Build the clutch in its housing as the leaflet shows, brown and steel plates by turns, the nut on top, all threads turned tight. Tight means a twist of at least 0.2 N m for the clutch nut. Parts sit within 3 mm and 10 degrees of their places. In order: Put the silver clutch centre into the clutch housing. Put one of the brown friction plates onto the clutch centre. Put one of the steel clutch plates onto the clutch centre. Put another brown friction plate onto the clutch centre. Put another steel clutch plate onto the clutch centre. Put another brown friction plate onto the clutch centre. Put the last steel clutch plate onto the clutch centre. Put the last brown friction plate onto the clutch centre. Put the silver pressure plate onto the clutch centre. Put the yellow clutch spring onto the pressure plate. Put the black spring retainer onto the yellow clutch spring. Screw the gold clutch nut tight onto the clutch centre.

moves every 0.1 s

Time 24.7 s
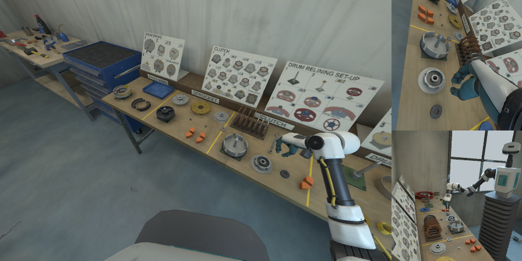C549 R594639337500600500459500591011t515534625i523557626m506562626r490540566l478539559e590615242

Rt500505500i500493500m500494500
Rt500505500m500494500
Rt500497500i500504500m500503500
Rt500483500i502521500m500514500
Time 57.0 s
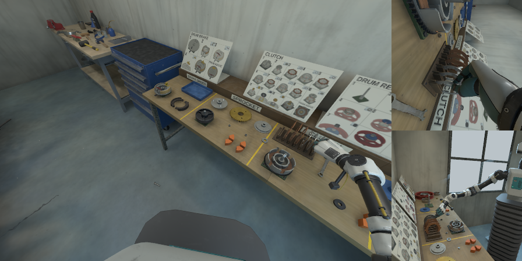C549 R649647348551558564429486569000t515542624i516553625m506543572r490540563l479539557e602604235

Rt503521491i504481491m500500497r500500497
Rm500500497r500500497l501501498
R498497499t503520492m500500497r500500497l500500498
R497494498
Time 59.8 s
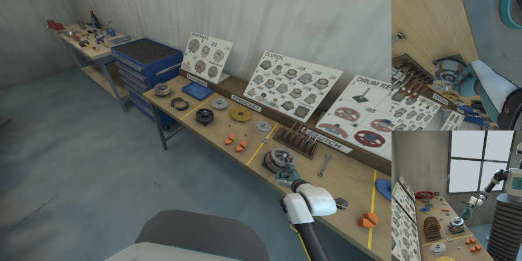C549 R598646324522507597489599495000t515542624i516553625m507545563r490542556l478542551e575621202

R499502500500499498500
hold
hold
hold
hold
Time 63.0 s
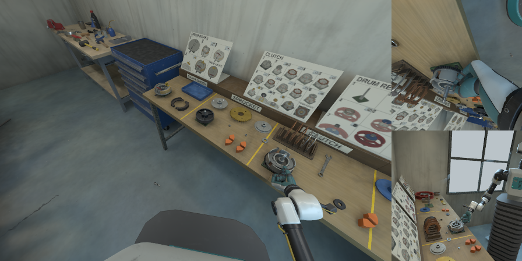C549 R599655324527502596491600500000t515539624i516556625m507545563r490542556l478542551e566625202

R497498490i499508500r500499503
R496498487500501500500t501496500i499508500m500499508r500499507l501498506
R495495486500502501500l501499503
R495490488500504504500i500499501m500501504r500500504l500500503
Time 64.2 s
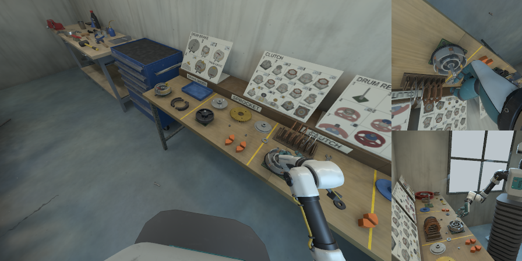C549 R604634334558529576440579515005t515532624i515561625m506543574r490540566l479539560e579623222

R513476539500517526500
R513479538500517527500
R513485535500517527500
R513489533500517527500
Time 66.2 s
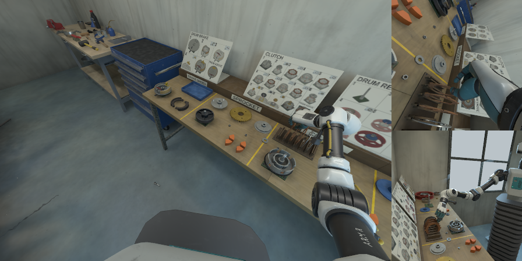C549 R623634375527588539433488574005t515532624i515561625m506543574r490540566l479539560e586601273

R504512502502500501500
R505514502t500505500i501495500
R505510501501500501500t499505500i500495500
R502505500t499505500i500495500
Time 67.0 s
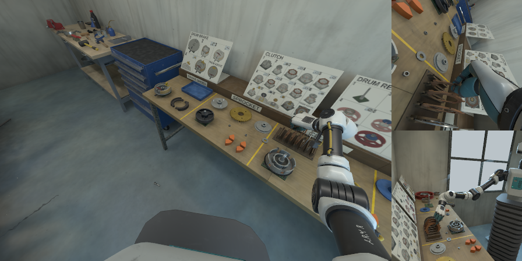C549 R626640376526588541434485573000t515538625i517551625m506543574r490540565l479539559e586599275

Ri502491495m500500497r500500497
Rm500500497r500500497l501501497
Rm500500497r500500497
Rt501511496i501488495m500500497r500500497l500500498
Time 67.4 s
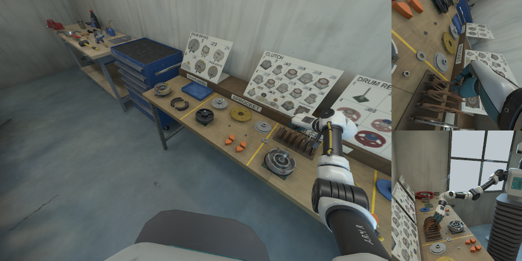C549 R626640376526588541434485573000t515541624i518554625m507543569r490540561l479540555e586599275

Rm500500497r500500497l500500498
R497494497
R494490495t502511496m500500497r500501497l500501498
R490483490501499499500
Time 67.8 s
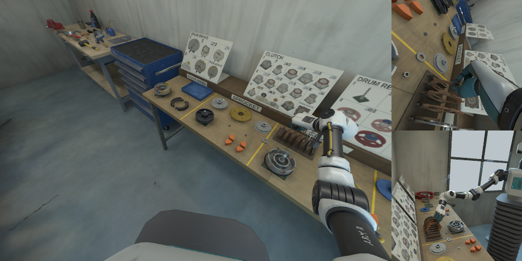C549 R625639376526588541434485573000t515541624i517553625m507544566r490540558l479540553e587601273

R485477486501498497500
R478469481501494492500m500501498r500501499l500501499
R472466479501490488500
R469467477501486483500
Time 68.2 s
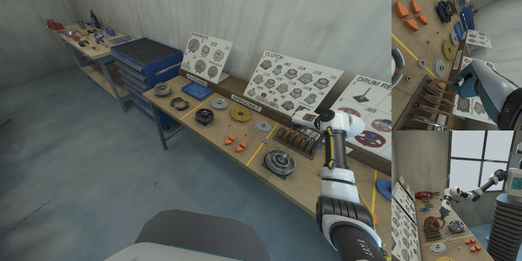C549 R617628369531584545427491568000t515541624i517553625m507545563r490542557l478541551e588607264

R470473476501484480500r499501499
R474482476501483476500
R479490477501483474500
R483496478500483474500
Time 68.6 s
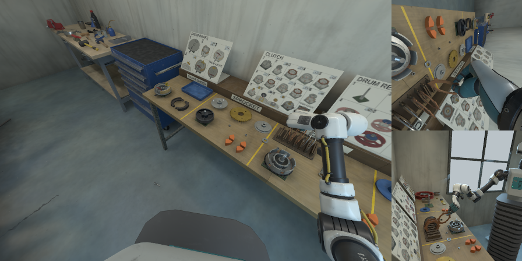C549 R608620360545571555415516550000t515541624i517553625m507545563r490542556l478542551e587612256

R485498478500483474500
R486499477500483473500
R487500476500484473500
R488504475500484474500
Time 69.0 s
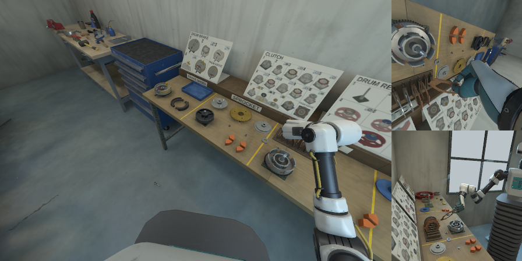C549 R603619352554552567417548530000t515541624i517553625m507545563r489542556l478542551e584618248

R489510472500484474500
R491517469500483474500
R493522467500483474500
R494524466500483474500
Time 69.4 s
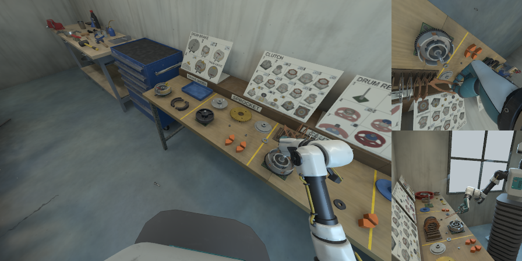C549 R599625340552532579435575512000t515541624i517553625m507545563r489542556l478542551e581623231

R494525467501483474500
R496526470501483474500
R498529474500482475500
R501532480500482476500
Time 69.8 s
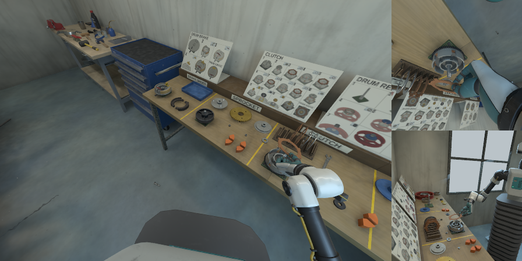C549 R598636328539515591465594500000t515541624i517553625m507545563r489542556l478542551e577623211

R503532487500483479500
R503525493500487484500
R502516497500491489500
R500507499
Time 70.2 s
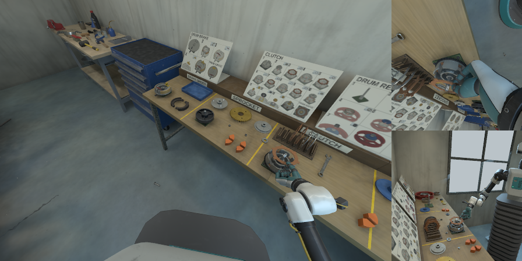C549 R598646324523507597489599495000t515541624i517553625m507545563r489542556l478542551e575621203

R499502500t503511496r500501500
R499499501500500500500
R499499501
hold
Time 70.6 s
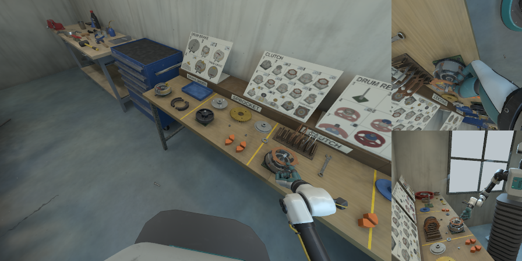C549 R599647324522507597490599495000t515541624i517553625m507545563r490543556l478542551e575621202

R499500501
R499502501498500499500
R499505501
R499507501498501499500
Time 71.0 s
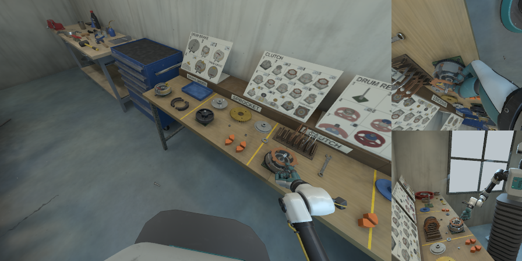C549 R598648324522508597491599493000t515541624i517553625m507545563r490543556l478542551e574622203

R499509501498501499500
R499510501
R499510501
R499510501
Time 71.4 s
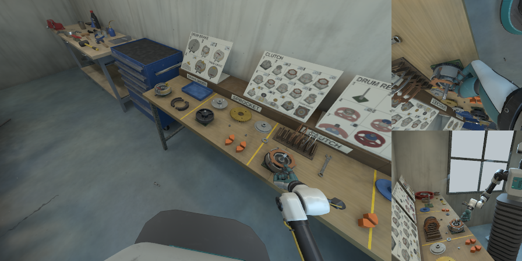C549 R599652324523510597492599492000t515541624i517553625m507545563r490543556l478542551e571624204

R499509501
R499506500
R499504500
hold
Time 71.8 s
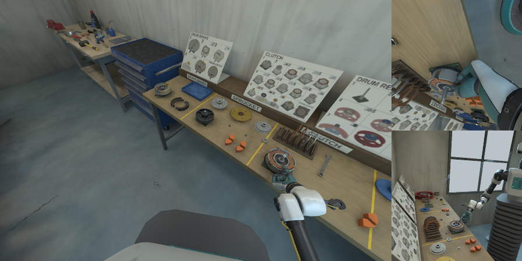C549 R599656324523510597491599492000t515541624i517553625m507545563r490543556l478542551e569625204

hold
hold
R499498501t501506498i501494498
R499497500t499500500i500499500
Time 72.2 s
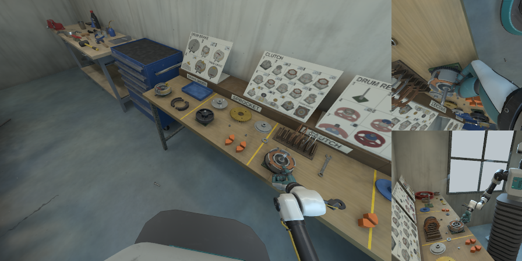C549 R599656324523510597491599492000t515540624i517553625m507545563r490543556l478542551e569625204

R499496499t500498500i500502500
R499496498t500496500i499504500
R498497497t500495500i499506500m500500502r500499502l500499501
R498498494t500495500i499506500m500499505r500500504l500499504
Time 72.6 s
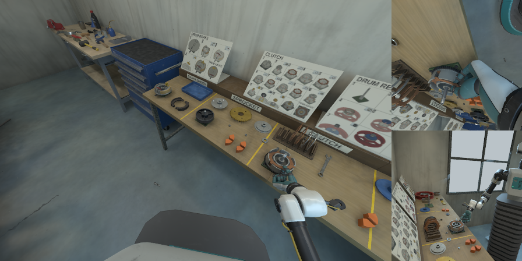C549 R598655323523510597491599492000t515536624i516558625m507545564r490543557l478541552e569624203

R497498490i500503500m500499504r500498505l500499503
R496498487500500500500i500502500m500499507r500499503l501499505
R495495486500502502500r500500502
R497490488500505504500m500500505r500500502l501499504
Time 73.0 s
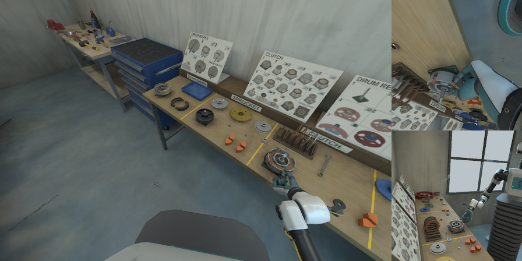C549 R597654318524510597490599492004t515533624i516562625m507543571r490541562l478540557e571622198

R501478496501510508500i500499500r500500502l500500502
R506469507502515514500r500500502
R513467519504518520500r500500502l500500501
R520470528505519524500
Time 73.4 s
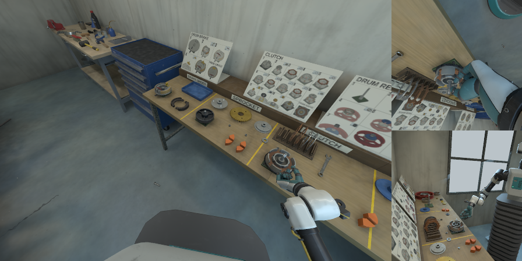C549 R601644320539513591471596499004t515533624i516561625m507543574r490541564l478539559e579619201

R525473534505519526500r500499501
R526474535505518526500r500499501
R526474535506517526500
R526475534506517527500
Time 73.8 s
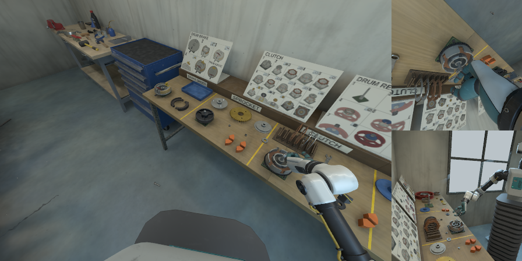C549 R612634333555524580441579517004t515533624i516561625m507543574r490540566l478539560e593613215

R525482530506516527500
R525489525507516527500
R524501518508515527500
R524510512508513527500
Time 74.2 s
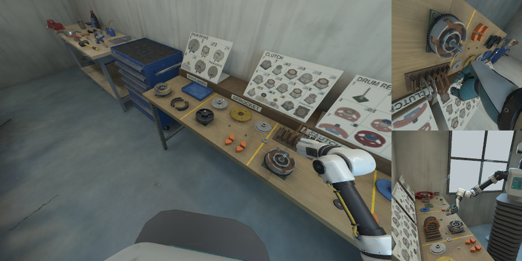C549 R623630343560539570422549539004t515533624i516561625m507543574r490540566l478539560e599608224

R524515508509513528500
R524515507510513528500
R522513507511514527500
R522511507511514525500
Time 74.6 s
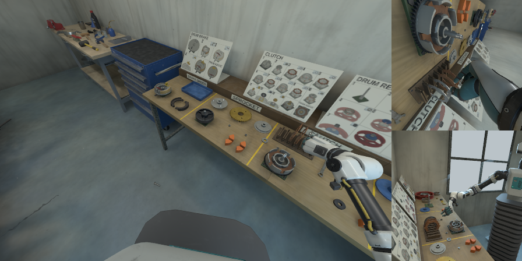C549 R633638346554553565420510559004t515533624i516561625m507543574r490540566l478539560e602605226

R520510508510512520500
R518510509508509515500
R512508508504505508500
R506505507502502503500
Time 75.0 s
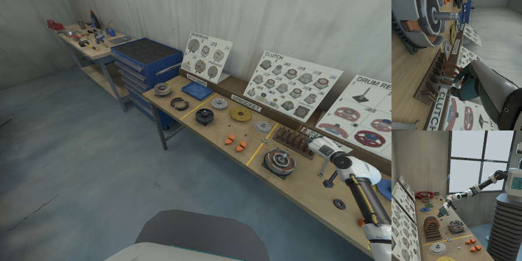C549 R640642349550558564429485569004t515533624i516561625m507543574r490540566l478539560e601606231

R501502504
hold
R499498499
hold
hold
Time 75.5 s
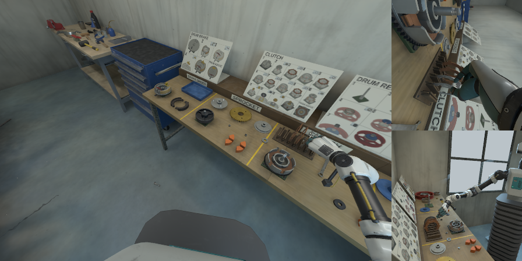C549 R641643350550558565429484569004t515533624i516561625m507543574r490540566l478539560e601606232

hold
hold
R497498498
hold
hold
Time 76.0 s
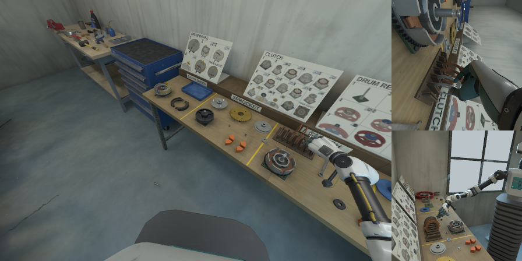C549 R641643350550558565429484569004t515533624i516561625m507543574r490540566l478539560e601606232

R499497500
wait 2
R502502504499500499500t500504500i500496500
R505505508
R505507510498500499500t500504500i500495500
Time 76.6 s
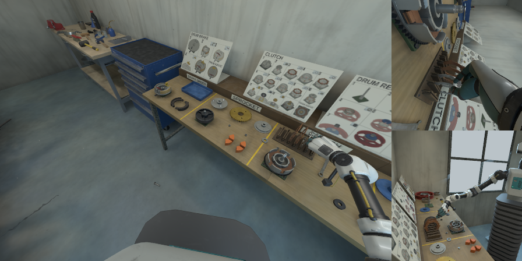C549 R642645352550558564429486569000t515536624i516558625m507543574r490540566l478539560e600607235

R503505508t500503500i501495500
R501502505499500499500t500503500i501495500
Rt500503501i501495500
Rt500504500
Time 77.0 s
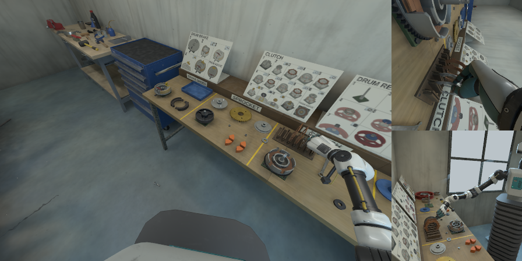C549 R644646354551558563429487569000t515538625i517553626m507543574r490540566l478539560e598608239

Rt501506497i501493497l501500499
Rt501514494i502485493m500500497r500500497l501500497
Rt502520491i503479490
Ri504481491m500500497r500500497l501500497
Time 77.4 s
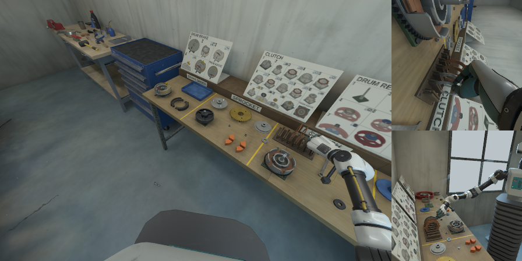C549 R644647354551558563429487569000t515540624i517551625m507543571r490540563l479539557e598608239

Rm500500497r500500497l501500498
Ri503481491m500500497l501500498
R498497499t503519492m500500497r500500497l500500498
R497494497
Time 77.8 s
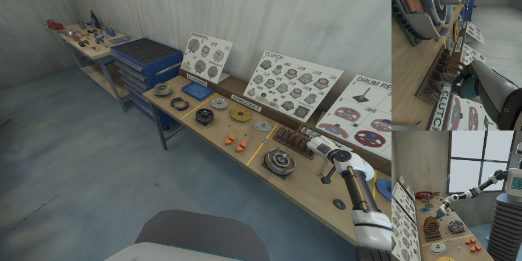C549 R644646354551558563429487569000t515540624i517551625m507543568r490540560l479539555e598608239

R495490495m500500497r500501497l500500498
R491482492499500499500
R488473489497500498500m500500497r500501498l500501498
R485462489493499494500
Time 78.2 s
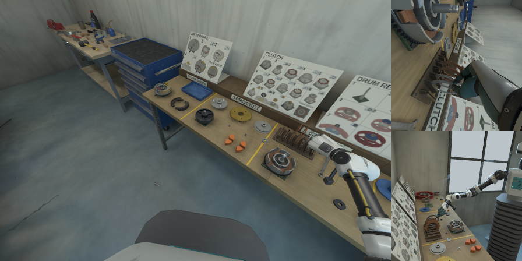C549 R641641351552559562429490569000t515540624i517551625m507544565r490541557l479540552e600606233

R482455490489498489500
R475459491487495484500m500501499r500501499l500501499
R466467489487492480500
R456479487489488477500
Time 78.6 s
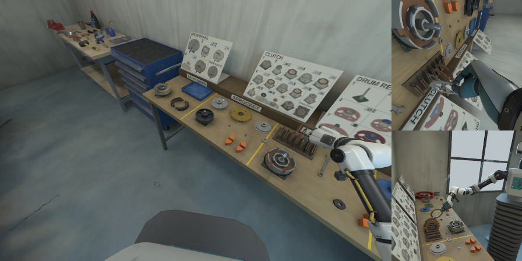C549 R632625346560557556425516564000t515540624i517551625m507544563r490542556l478541551e603603229

R450488485490486475500m500501500r499501499l500501500
R450495483492484474500
R455499483493483474500
R464507483493482475500
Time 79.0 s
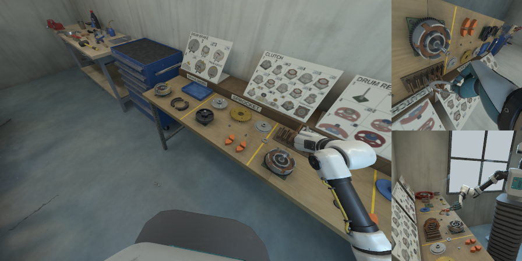C549 R613621340565541564425550544000t515540624i517551625m507545563r490543556l478542551e595612227

R473514483494481475500
R479518483494480475500
R483518483495480476500
R484518483495479477500
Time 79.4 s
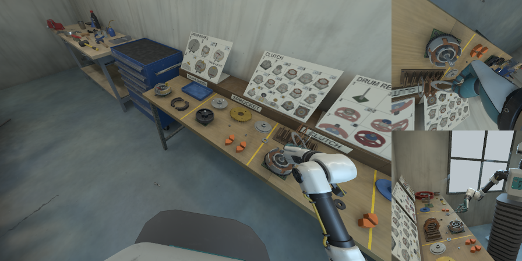C549 R604627334557526578439577520000t515540624i517551625m507545563r490543556l478542551e585619220

R485519483495479476500
R488520484496480476500
R491524485497481477500
R496528487498482478500
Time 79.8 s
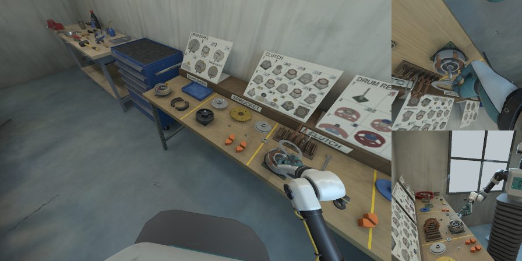C549 R599636327539514591465594500000t515540624i517551625m507545563r490543556l478542551e579622209

R499530489499482479500
R500524492500486484500
R501516495501491489500
R500507499
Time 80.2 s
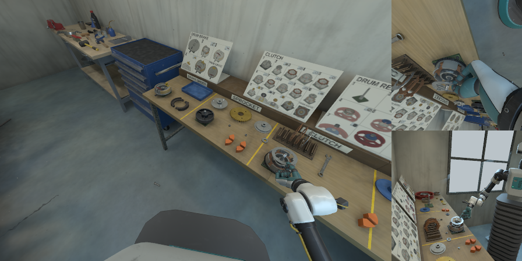C549 R598646324523507597488599495000t515540624i517551625m507545563r490543556l478542551e576621202

R499502500500499498500
hold
hold
hold
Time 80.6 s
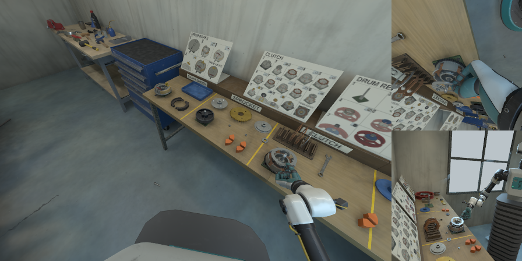C549 R598647324522507597490599495000t515540624i517551625m507545563r490543556l478542551e575621202

hold
R500499502
R500499503t504520492
hold
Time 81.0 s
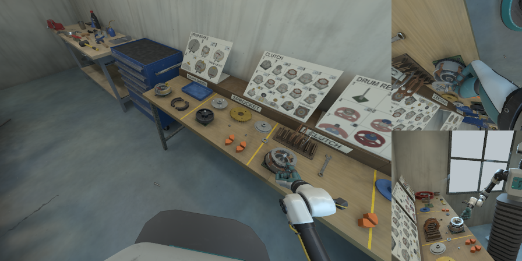C549 R599647324522507597490599495000t515540624i517551625m507545563r490543556l478542551e575621202

hold
hold
R499501501499501500500
R499503501498502501500
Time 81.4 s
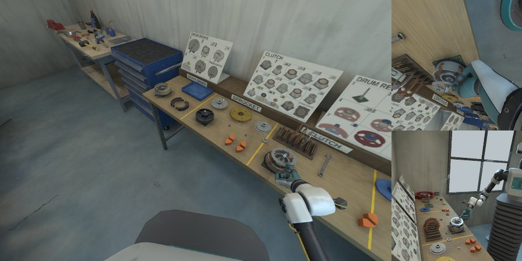C549 R599647324523508597490599494000t515540624i517551625m507545563r490543556l478542551e575622203

R498505502498503502500
R498507502498504502500
R499508501
R500509500
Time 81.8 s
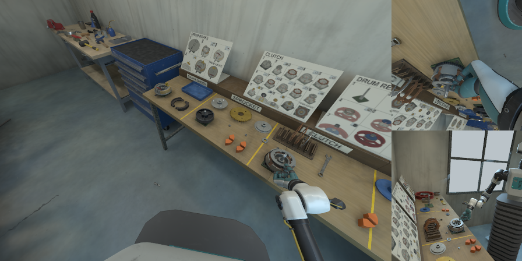C549 R599651325527510596487599493000t515540624i517551625m507545563r490543556l478542551e571624205

R499509500
R499509501
R499507501
R499505501
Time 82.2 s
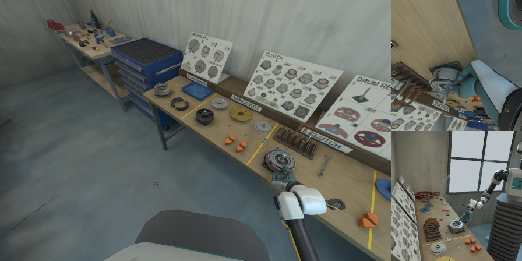C549 R599654325527510596487599493000t515540624i517551625m507545563r490543556l478542551e569625205

hold
hold
hold
R499498500t502510496i501491496
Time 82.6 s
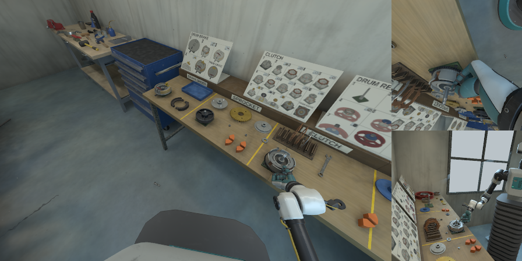C549 R599655325527510596487599493000t515540624i517551625m507545563r490543556l478542551e568625205

R499497500t499500500i500499500
R499496499t500498500i500502500
R499496498t500496500i500504500
R498497497t500494500i499507500m500500502r500499502l500499501
